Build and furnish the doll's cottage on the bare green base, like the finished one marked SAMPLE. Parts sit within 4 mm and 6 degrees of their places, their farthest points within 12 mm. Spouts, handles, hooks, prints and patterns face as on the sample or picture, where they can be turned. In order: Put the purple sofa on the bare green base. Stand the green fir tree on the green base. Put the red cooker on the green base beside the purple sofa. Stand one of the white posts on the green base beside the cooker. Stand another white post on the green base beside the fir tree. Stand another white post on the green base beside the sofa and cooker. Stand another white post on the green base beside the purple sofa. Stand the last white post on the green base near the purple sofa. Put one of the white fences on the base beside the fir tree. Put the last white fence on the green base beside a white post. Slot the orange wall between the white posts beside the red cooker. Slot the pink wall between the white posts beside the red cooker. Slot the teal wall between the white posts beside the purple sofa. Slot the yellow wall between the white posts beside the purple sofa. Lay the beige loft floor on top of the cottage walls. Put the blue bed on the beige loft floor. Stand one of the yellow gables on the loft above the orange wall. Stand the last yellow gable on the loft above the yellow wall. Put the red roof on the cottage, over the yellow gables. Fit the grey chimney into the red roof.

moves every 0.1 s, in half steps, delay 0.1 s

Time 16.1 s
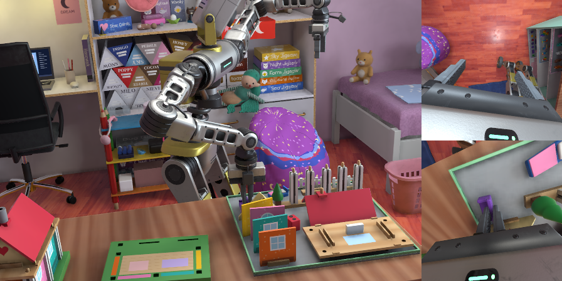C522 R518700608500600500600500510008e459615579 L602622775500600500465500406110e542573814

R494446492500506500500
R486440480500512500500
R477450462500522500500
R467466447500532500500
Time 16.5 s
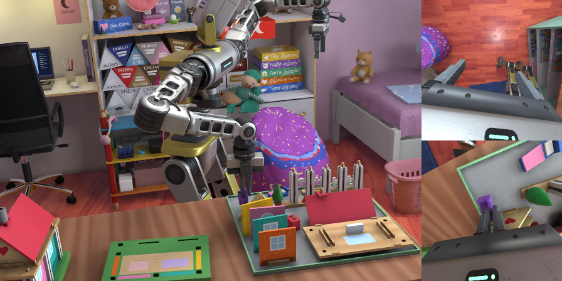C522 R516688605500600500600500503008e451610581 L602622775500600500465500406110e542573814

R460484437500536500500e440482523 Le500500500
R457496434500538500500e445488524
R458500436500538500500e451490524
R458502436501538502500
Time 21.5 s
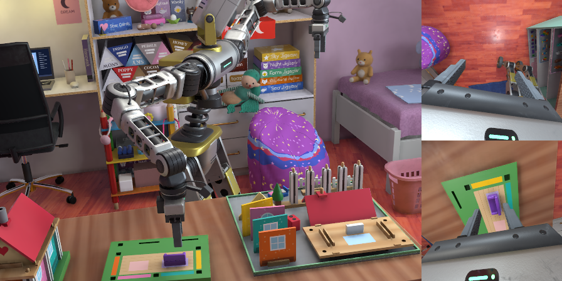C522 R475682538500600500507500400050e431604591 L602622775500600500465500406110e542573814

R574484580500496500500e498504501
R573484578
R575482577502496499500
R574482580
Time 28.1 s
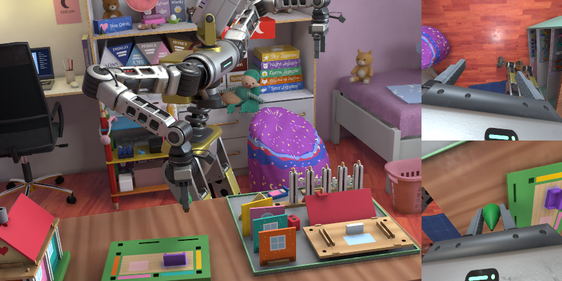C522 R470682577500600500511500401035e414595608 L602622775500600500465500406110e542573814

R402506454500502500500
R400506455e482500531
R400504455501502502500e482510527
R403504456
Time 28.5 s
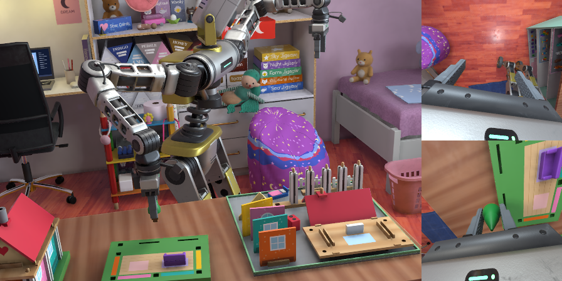C522 R446683566501600500509500400035e408594618 L602621775500600500465500406110e542573814

R409508460498502501500
R423518464498502501500
R439526472
R464530482
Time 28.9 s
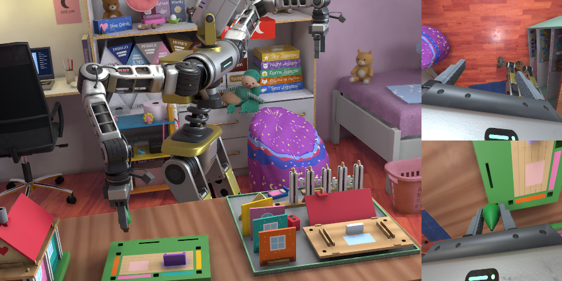C522 R429687559501600500507500400035e407598619 L602622775500600500465500406110e542573814

R485528492
R496520497
R497510499500502500500
hold
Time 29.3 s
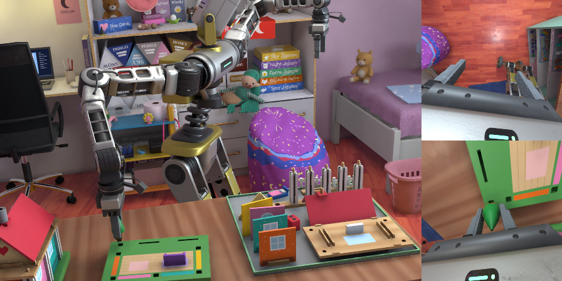C522 R426692557500600500507500400035e408600617 L602622775500600500465500406110e542573814

hold
hold
R503506501e498510501
R501512502501500502500
R500514500
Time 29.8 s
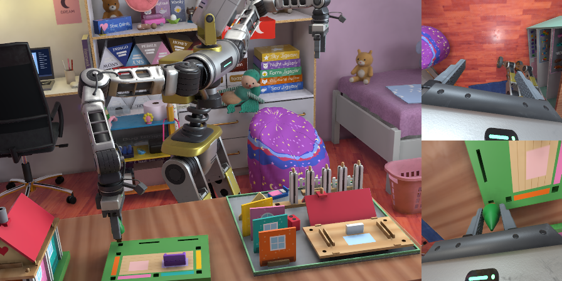C522 R427692558501600500507500400035e408601617 L602622775500600500465500406110e542573814

R500514500
R500516500
R500518500
R500518500
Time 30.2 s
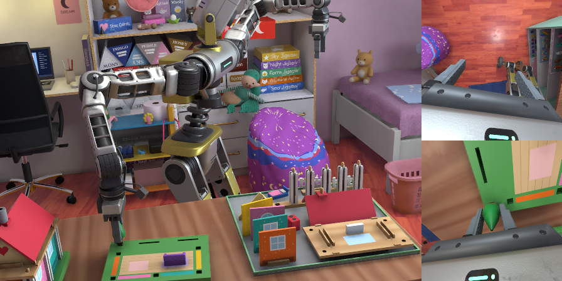C522 R426696558500600500507500400035e408602616 L602622775500600500465500406110e542573814

R500520500
R500516500
hold
hold
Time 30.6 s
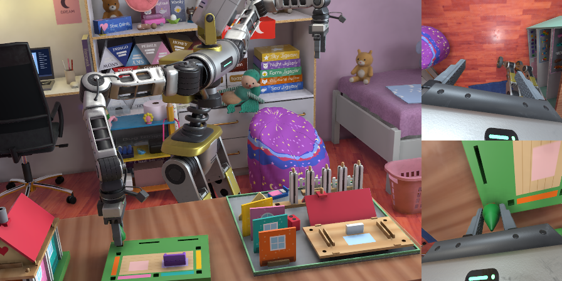C522 R426697558500600500506500400035e408603615 L602622776500600500465500406110e542573815

R500508500
R500502500502500499514
hold
R500500500500500500500
hold
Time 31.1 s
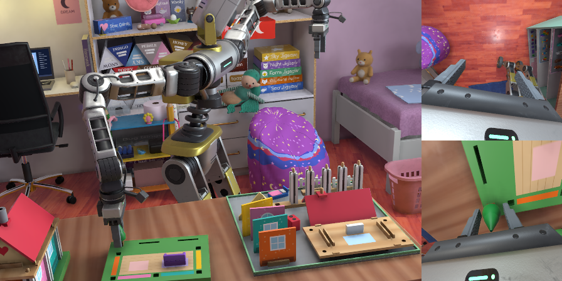C522 R426698557500600500506500400049e408603615 L602622775500600500465500406110e542573814

R500494500
R500480500
R500462500
R501440502e492478520
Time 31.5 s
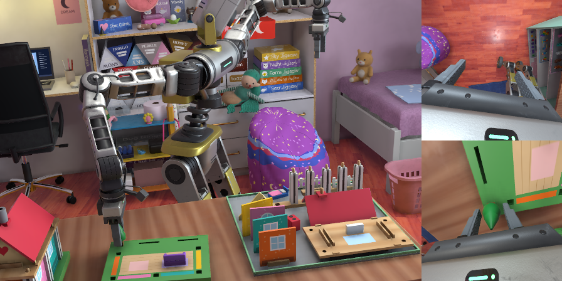C522 R426696558500600500506500400049e408602616 L602621775500600500465500406110e542573814

R507426501500502500496
R536430505500510500500
R568446511500520500500
R592470515500526500500
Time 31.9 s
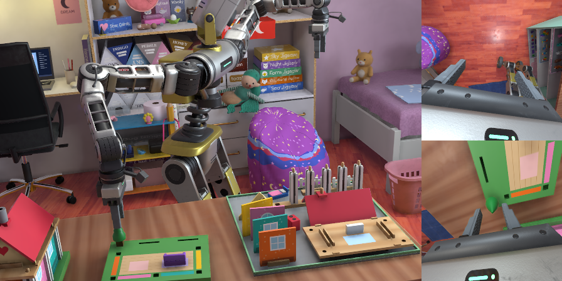C522 R430681558500600500503500400045e407595619 L602621775500600500465500406110e542573814

R602488517500528500500e519492471
R604496516502528499500e521498465
R604496516502528499500e526502458
R606498517500530500500e529504455
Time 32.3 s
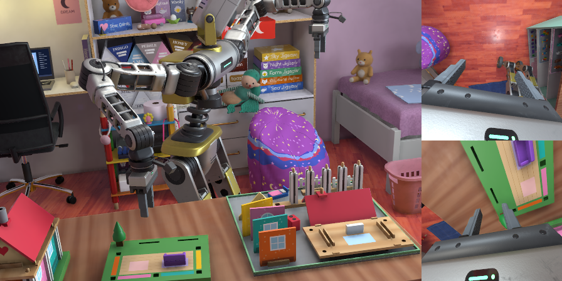C522 R453677562500600500481500402045e413592611 L602622775500600500465500406110e542573814

R606498517500530500500e534510450
R604496516499530498500
R604496516499530498500
R604496518500528500500
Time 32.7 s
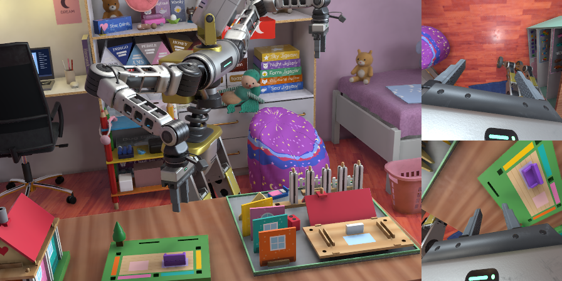C522 R477676566500600500460500409045e421595600 L602621775500600500465500406110e542573814

R604496516500528500500
R604496516500530500500
R604496516500530500500
R605496515500530500500
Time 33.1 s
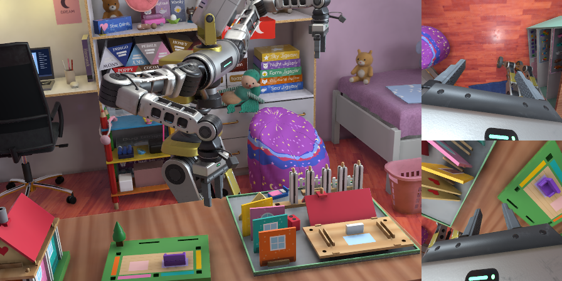C522 R499675569499600500441500419045e435601588 L602622775500600500465500406110e542573814

R605498515499530498500
R604500518499530498500
R604500518500528500500
R604500516500528500500
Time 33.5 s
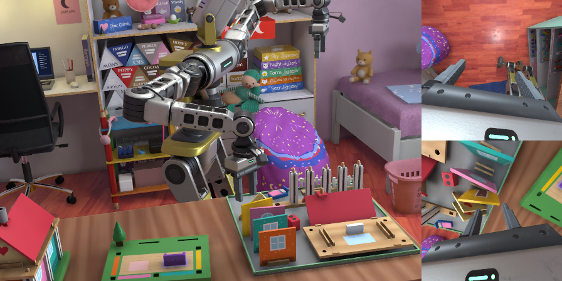C522 R522675573500600500425500434045e454610580 L602622775500600500465500406110e542573814

R603504515500528500500
R594524514500526500500e592530493
R580544514499522498500e578528500
R554560510499516498500e557524503
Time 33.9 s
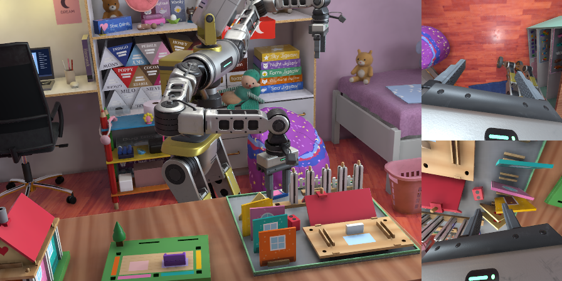C522 R544678576499600500413500451045e474617578 L602622775500600500465500406110e542573814

R529566506499510498500
R514554502
R505538502
R502520499500500500500
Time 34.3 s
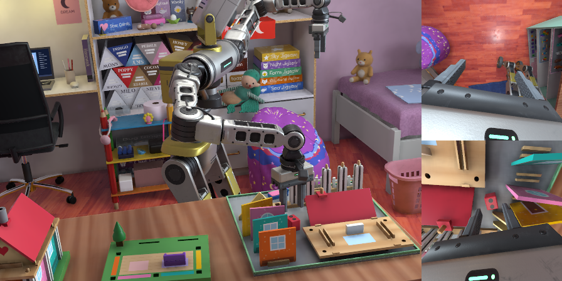C522 R550690577500600500410500456045e479621579 L602621775500600500465500406110e542573814

R500510500
hold
hold
hold
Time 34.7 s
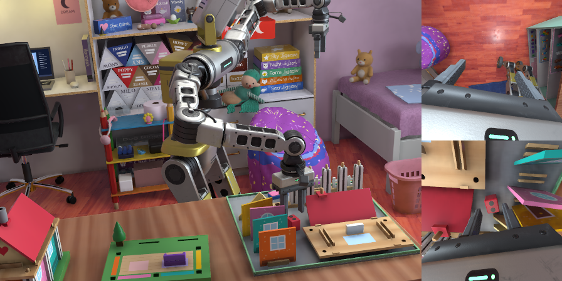C522 R550692577500600500410500456045e480622579 L602622775500600500465500406110e542573814

R499506498500502500500
R497514499500504500500
R497524499
R500528500
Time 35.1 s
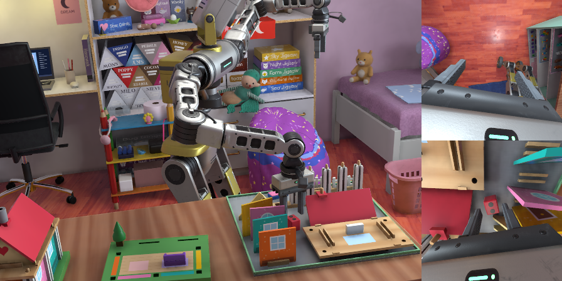C522 R550695577500600500409500458045e480623579 L602622775500600500465500406110e542573814

R500524500
R500516500
R500508500
hold
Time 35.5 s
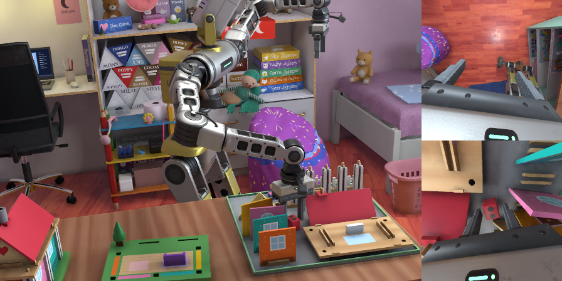C522 R550699577500600500409500458045e481624579 L602622775500600500465500406110e542573814

hold
R500500500500500500460
R500500500500500500460
R500500500500500500463
hold
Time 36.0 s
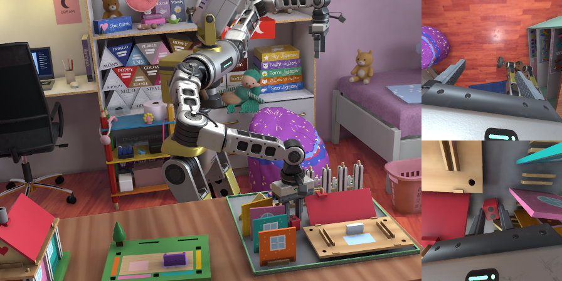C522 R550699577500600500409500458030e481624579 L602622775500600500465500406110e542573814

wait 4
R500484500
R500464500
R495444498
R489432496500498500500
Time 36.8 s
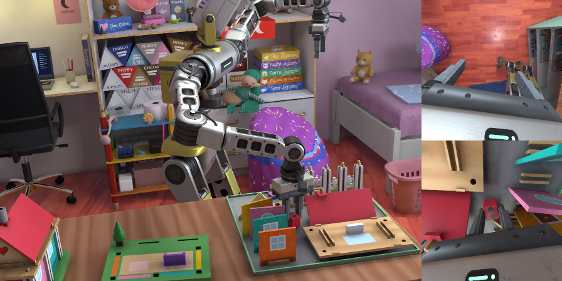C522 R550694577500600500409500458030e479622579 L602622775500600500465500406110e542573814

R482416491500494500500
R469410486500488500500
R449418478500482500500
R430436470500478500500
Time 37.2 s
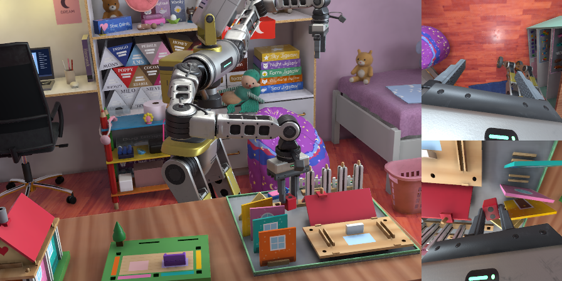C522 R544676575500600499412500452030e470615578 L602622775500600500465500406110e542573814

R415464462500474500500
R404488458501468502500
R399500458501466502500
R399504458500468500500
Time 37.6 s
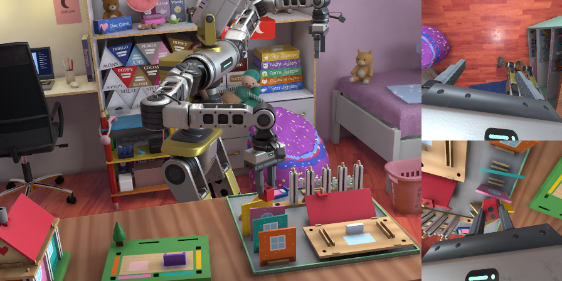C522 R525669566500600500424500434030e452609580 L602622775500600500465500406110e542573814

R399510456500468500500
R400514455500466500500
R401518457501466502500e442476531
R403520456500468500500e451486528
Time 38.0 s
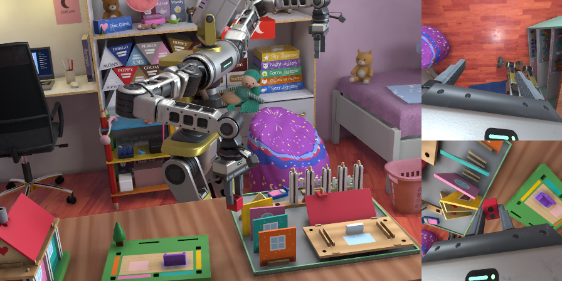C522 R503672557500600500443500418030e437602587 L602622775500600500465500406110e542573814

R403522456500468500500
R401524457500468500500
R401524457498466501500
R401522457498466501500
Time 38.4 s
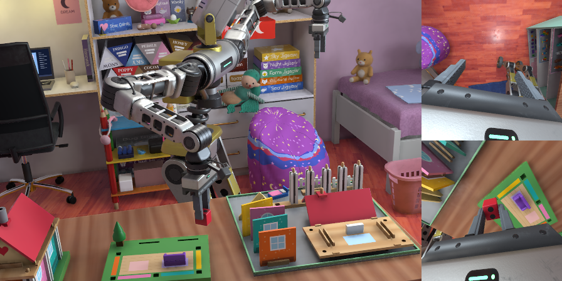C522 R481677548500600500464500407030e428599593 L602622775500600500465500406110e542573814

R401522457500468500500
R401522457500468500500
R407520459500468500500e488512508
R412520461500470500500
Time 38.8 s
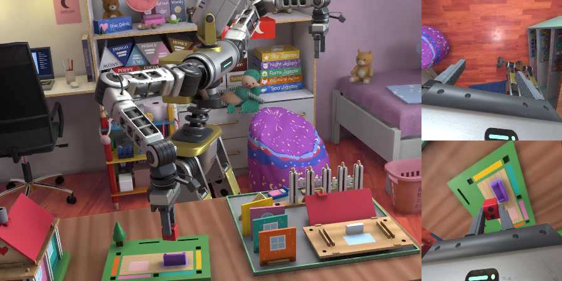C522 R460681538501600500487500401030e425599596 L602622775500600500465500406110e542573814

R424528468499474503500
R443536474499480503500
R466536485500486500500
R484532494
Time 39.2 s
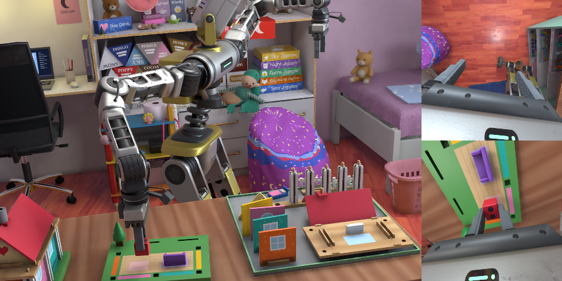C522 R445688532500600500504500400030e426603594 L602622775500600500465500406110e542573814

R495520498
R499510498
hold
hold
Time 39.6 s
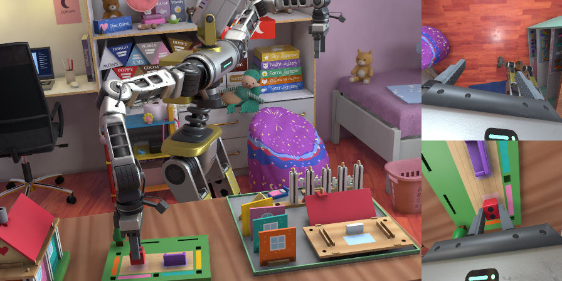C522 R444692531500600500506500400030e427604593 L602622775500600500465500406110e542573814

hold
R503506501
R503514501498498501500
R502516499
R500512500
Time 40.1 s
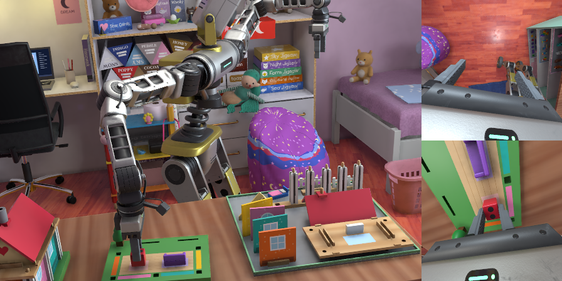C522 R444694531500600500507500400030e428604593 L602622775500600500465500406110e542573814

R500506500
hold
hold
R500502500500500500515
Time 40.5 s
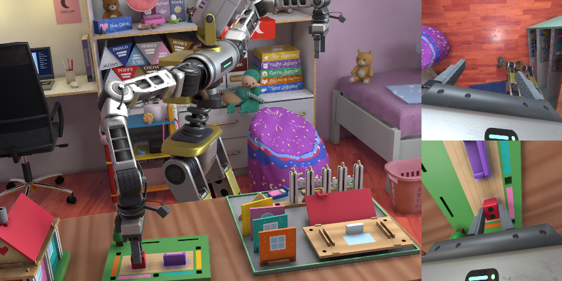C522 R444695531500600500507500400030e428604592 L602622775500600500465500406110e542573814

hold
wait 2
R500498500
R500482500
R501464502
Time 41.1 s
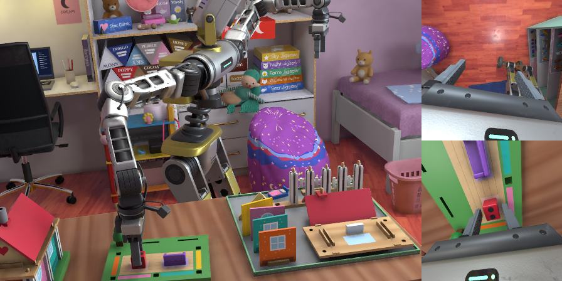C522 R444695531500600500507500400045e428604593 L602622775500600500465500406110e542573814

R512446510
R528438522500500500492e474480524
R552450539
R573470554
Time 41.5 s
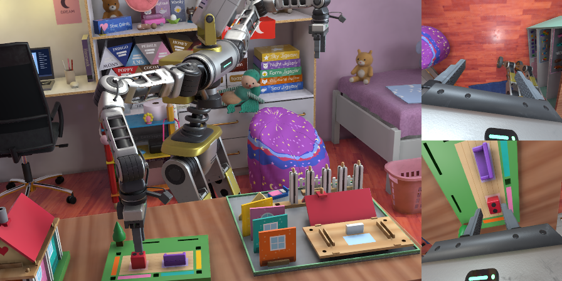C522 R448683535500600499507499400037e423599597 L602621775500600500465500406110e542573814

R583482560502500499500
R585484561
R583484562e502496499
R583486562e505502496
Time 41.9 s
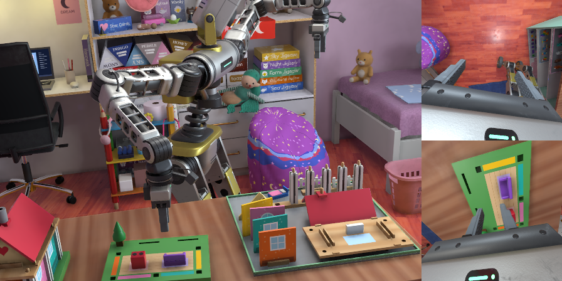C522 R464679546500600500507500400037e423596598 L602622775500600500465500406110e542573814

R585486561e514504487
R583486562e520506481
R583484562
R583484562
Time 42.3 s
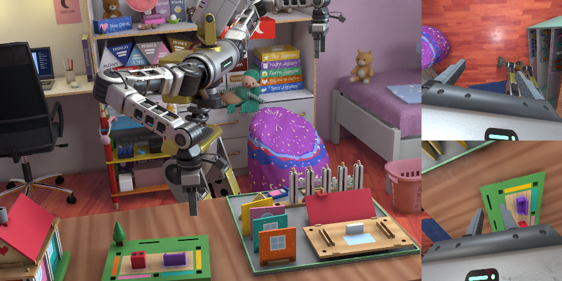C522 R483676559500600500507500400037e425597596 L602621775500600500465500406110e542573814

R583484562
R583484562500498500500
R583484560
R583486560
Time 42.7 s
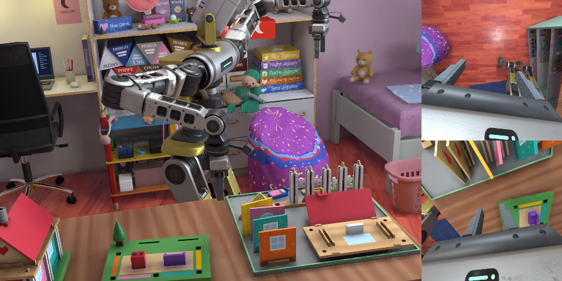C522 R503672575500600499508499400037e436601588 L602622775500600500465500406110e542573814

R583486562
R585484561
R585484561
R583484562
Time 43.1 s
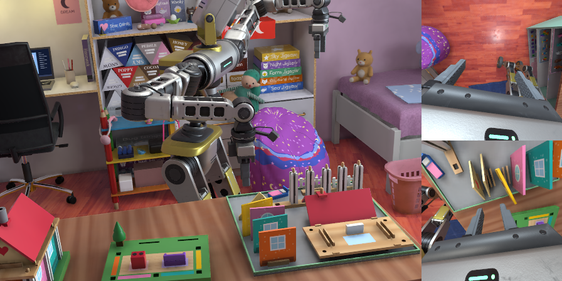C522 R521668588500600499508499400037e452609580 L602622775500600500465500406110e542573814

R583484560
R583484560
R581486561e603518497
R577488558e597512504
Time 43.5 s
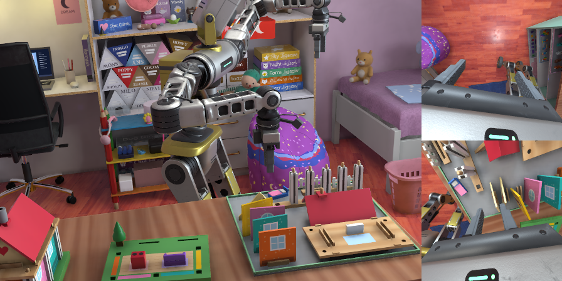C522 R540665601500600500508500400037e475615578 L602622775500600500465500406110e542573814

R568496549
R556508542
R536520525
R517526512
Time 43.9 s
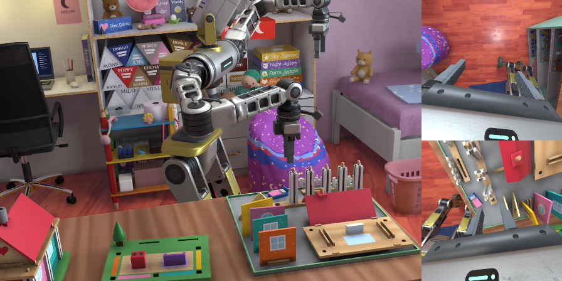C522 R554665611500600500508500400037e490618580 L602622775500600500465500406110e542573814

R504520505
R501510502
hold
hold
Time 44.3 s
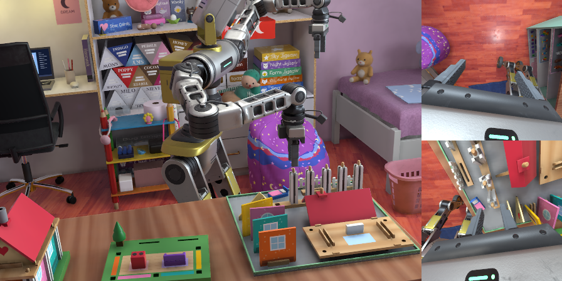C522 R555668612500600500508500400037e490619580 L602622775500600500465500406110e542573814

hold
R501508497
R500518496502500499500
R501532497
R500540500
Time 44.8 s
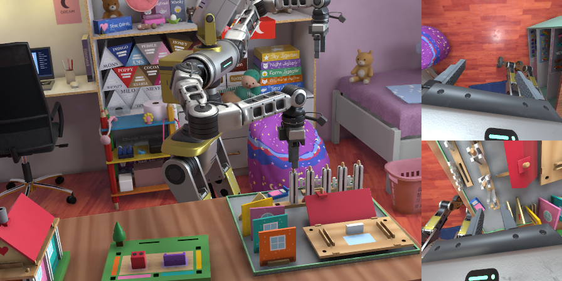C522 R555671612500600500508500400037e490621580 L602622775500600500465500406110e542573814

R501544502
R500542500
R500532500
R500520500
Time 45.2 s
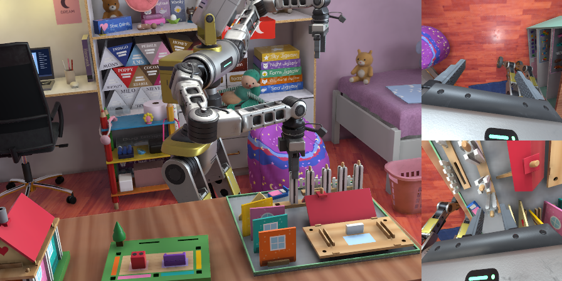C522 R555680612500600500508500400037e489624581 L602622775500600500465500406110e542573814

R500510500
hold
hold
R500500500500500500463
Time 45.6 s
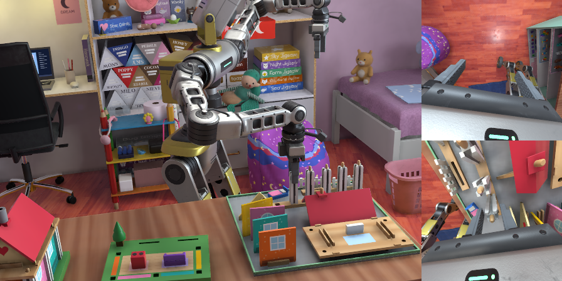C522 R555682612500600500508500400037e489624581 L602622775500600500465500406110e542573814

hold
hold
hold
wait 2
R500484500
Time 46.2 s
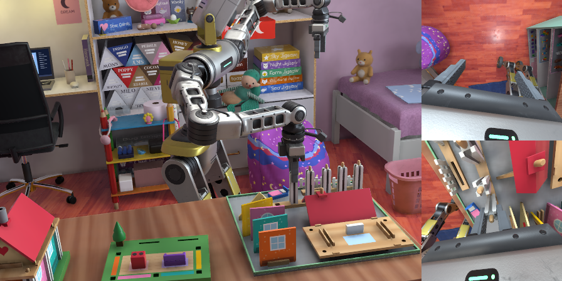C522 R555682612500600500508500400022e489624581 L602622775500600500465500406110e542573814

R499464498
R490448494
R479440484
R458440469
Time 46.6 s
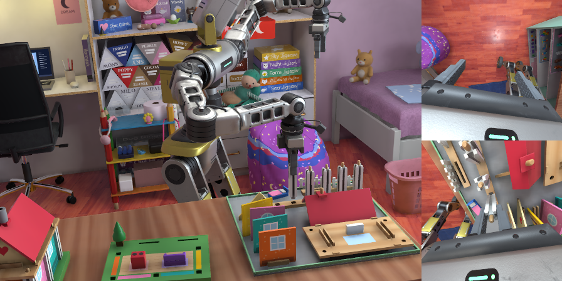C522 R553672610501600500508500400022e487620580 L602622775500600500465500406110e542573814

R441444456
R430450447
R425452443
R420460441
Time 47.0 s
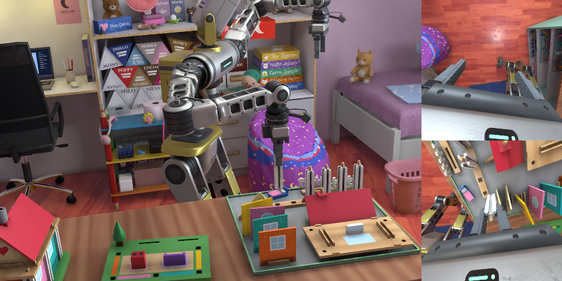C522 R538661599501600500508500400022e469613578 L602622775500600500465500406110e542573814

R417472440
R417488438
R416500436
R416506436
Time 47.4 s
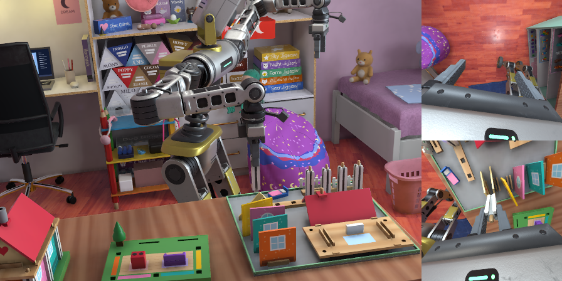C522 R522657587501600501508501400022e453608580 L602622775500600500465500406110e542573814

R416508436e420476537
R415508435e428482539
R415508435
R414510437
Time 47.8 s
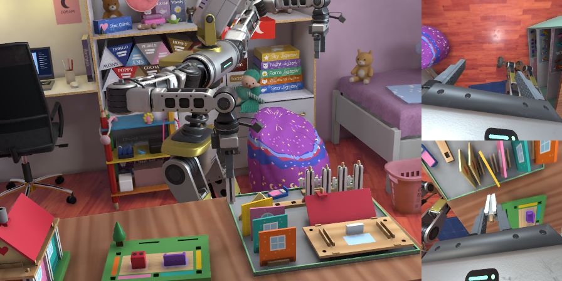C522 R501659572501600501508501400022e431601591 L602622775500600500465500406110e542573814

R414510437
R416508436
R416508436e472498525
R416508436
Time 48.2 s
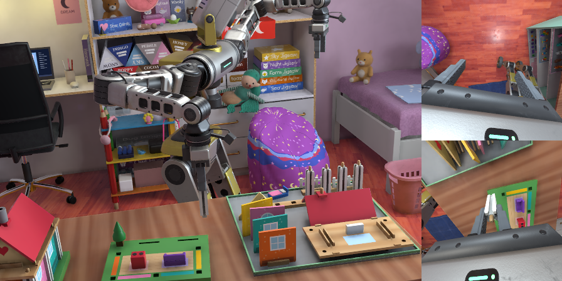C522 R482661558500600501508501400022e423598598 L602621775500600500465500406110e542573814

R416508436
R414510437
R413510436498502501500
R415508435e498506501
